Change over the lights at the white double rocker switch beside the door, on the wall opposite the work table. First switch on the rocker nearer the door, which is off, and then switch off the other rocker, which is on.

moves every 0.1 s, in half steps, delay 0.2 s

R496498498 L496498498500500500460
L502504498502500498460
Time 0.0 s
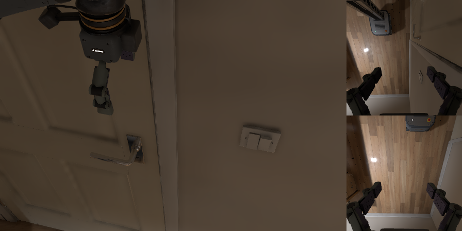C556 R499726166500600500526500597106e424694186 L472637359500600500526500597106e398613367

L512514498504498494460
L528534497508498486460
L548552498513496480460
L562568498517496475460
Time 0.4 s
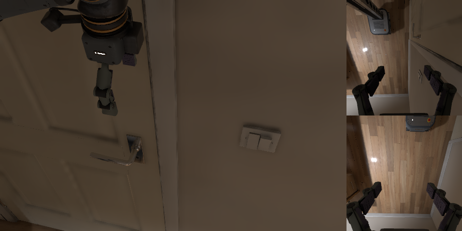C556 R499726166500600500526500597106e424694186 L474638359501600501525498597089e398613367

L570574498519494471460
L572576496521494471460
L570572496519494471462
L566570496519494473500
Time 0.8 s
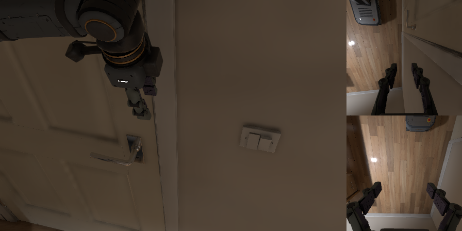C556 R499726166500600500526500597106e424694186 L483649360513599510522487597038e401620372

L562566496517496473500
L562568496519496471500
L564570496519494471500
L568574498521494471500
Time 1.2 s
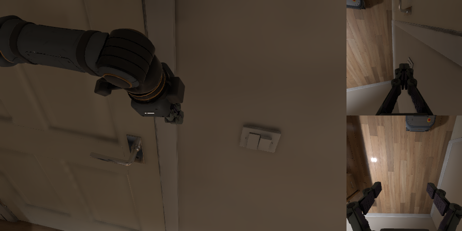C556 R499726166500600500526500597106e424694186 L497663359530593523515472595000e406630375

L570574498521494471500
L568572498521494471500
L562566496519494473500
L556560498517496475500
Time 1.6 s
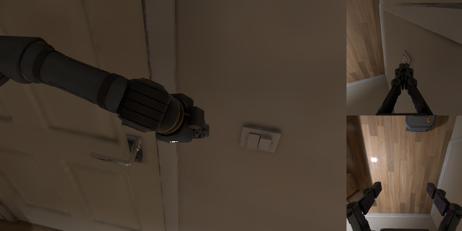C556 R499726166500600500526500597106e424694186 L508674359542584533507460592000e411636376

L552554498515498476500
L546550497513498478500
L544546497511498480500
L538540497511498482500
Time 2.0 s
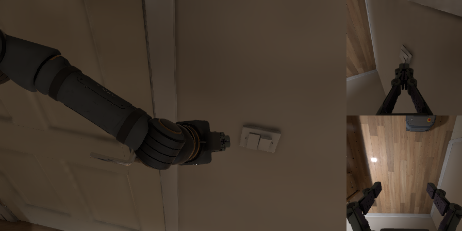C556 R499726166500600500526500597106e424694186 L520687359554572545496449586000e417627370

L534536497510498484500
L526528497508498488500
L518518497506498490500
R496498500 L508508498502500494500
